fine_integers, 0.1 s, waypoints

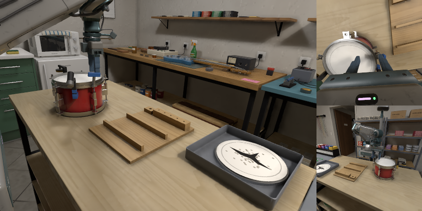R 522 317 193, 0 -1 -100, -7 -100 1, 56. Base. Camera 197 -491 381, 60 70 -37, 77 -63 6
52158,31697,19334,31336,-1098,-11,5611,0,0,0

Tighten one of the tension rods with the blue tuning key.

52351,30709,19315,31352,-249,27,5634,27,8,0
